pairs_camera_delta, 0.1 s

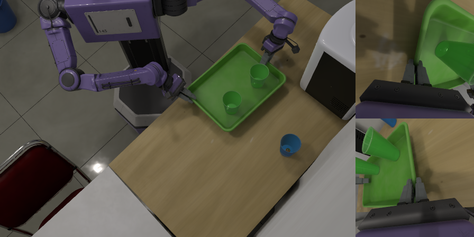R 58 -86 1513, 77 44 46, -60 75 29, 11. L 376 -245 1548, -20 60 77, -72 44 -53, 10. Camera 1432, -11 -37 -92

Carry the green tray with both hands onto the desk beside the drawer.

R: position x=-33 y=+43 z=-14 rotation rx=-0.5 ry=+0.3 rz=+0.9 grip=-11 | L: position x=-30 y=+49 z=-17 rotation rx=-0.1 ry=+0.1 rz=+1.4 grip=-10
